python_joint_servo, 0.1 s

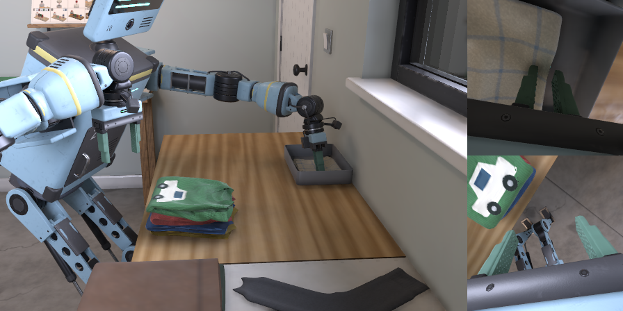R joints 133 71 -75 134 -67 107 -93, 341 -299 221, -1 -1 -100, -34 -94 1, 79. L joints 113 15 -88 31 -87 68 -143, 752 212 27, 24 -19 -95, 35 -90 27, 21. Torso joints 363. Base. Camera 920 -1174 602, -30 88 -36, 95 32 0
right.servo_j([2.321, 1.233, -1.302, 2.341, -1.168, 1.862, -1.619])
right.gripper.move(0.079)
left.servo_j([1.980, 0.260, -1.533, 0.545, -1.514, 1.186, -2.489])
left.gripper.move(0.021)
torso.move(0.363)
base.move(0.000, 0.000, 0.000)

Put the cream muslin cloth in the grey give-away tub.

left.servo_j([1.982, 0.248, -1.533, 0.530, -1.513, 1.188, -2.491])
left.gripper.move(0.027)
